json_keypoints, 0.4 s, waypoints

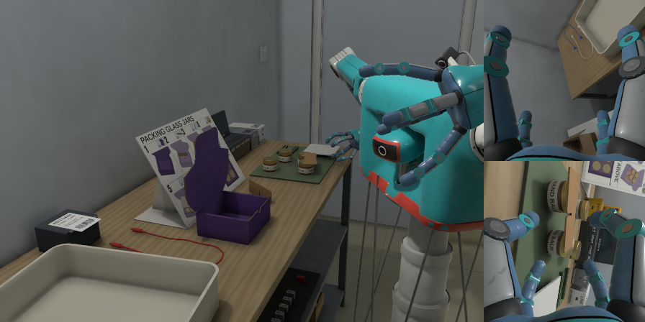R 43 -578 82, 93 1 -38, 26 -75 62, 72, tips 0 -43 123, 43 0 123, 0 43 123, -43 0 123. L 366 432 448, 89 -27 -37, -39 -86 -32, 126, tips 0 73 123, 73 0 123, 0 -73 123, -73 0 123. Base. Camera 629 925 584, -14 -94 -32, -99 16 -3
{"right": {"points": [-68.5, -578.7, 127.8, 30.8, -543.6, 54.1, 54.4, -612.3, 110.8], "thumb": [0.0, -42.8, 123.1], "index": [42.8, 0.0, 123.4], "middle": [0.0, 42.7, 123.0], "ring": [-42.9, 0.0, 122.9]}, "left": {"points": [259.4, 463.9, 491.7, 337.8, 368.9, 424.2, 394.9, 494.9, 471.1], "thumb": [0.0, 72.7, 123.1], "index": [72.8, 0.0, 123.1], "middle": [0.0, -72.8, 123.1], "ring": [-72.8, 0.0, 123.1]}, "base": [0.0, 0.0, 0.000]}

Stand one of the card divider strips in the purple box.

{"right": {"points": [-61.8, -578.6, 111.6, 43.1, -539.9, 48.1, 62.7, -610.0, 104.9], "thumb": [0.0, -43.3, 123.2], "index": [42.7, 0.0, 123.5], "middle": [0.0, 43.2, 123.0], "ring": [-42.1, 0.0, 122.9]}, "left": {"points": [259.5, 463.9, 491.6, 338.0, 368.9, 424.1, 395.0, 495.0, 471.1]}}
